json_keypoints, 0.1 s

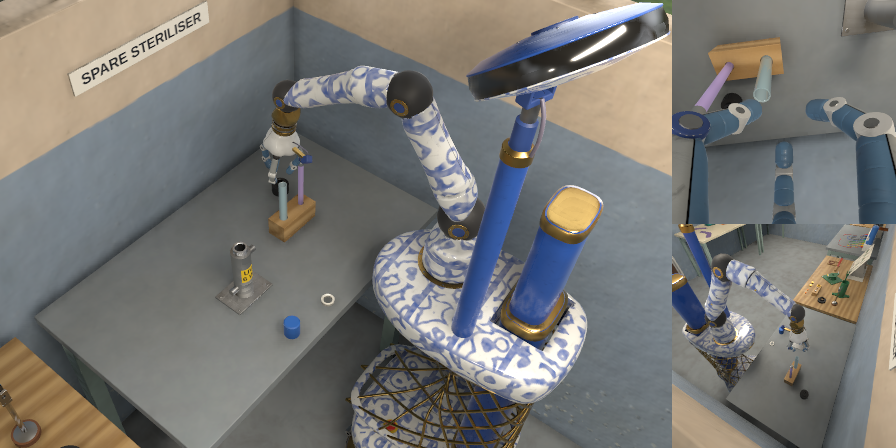R 545 80 263, 13 3 -99, 60 79 10, 45, tips 0 -31 146, 26 15 147, -26 15 147. Base. Camera -307 1059 1462, 38 -56 -73, -80 -59 4
{"arm": {"points": [529.0, 76.9, 381.4, 525.2, 54.5, 259.2, 564.6, 105.9, 265.9], "thumb": [0.0, -30.6, 146.4], "index": [26.3, 15.4, 146.8], "middle": [-26.4, 15.5, 146.6]}, "base": [0.0, 0.0, 0.000]}

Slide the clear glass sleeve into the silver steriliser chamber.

{"arm": {"points": [546.6, 59.5, 368.6, 530.0, 34.6, 247.9, 570.9, 85.2, 249.4], "thumb": [0.0, -31.2, 146.5], "index": [26.4, 15.5, 146.8], "middle": [-26.4, 15.3, 146.6]}, "base": [0.2, 0.0, 0.000]}
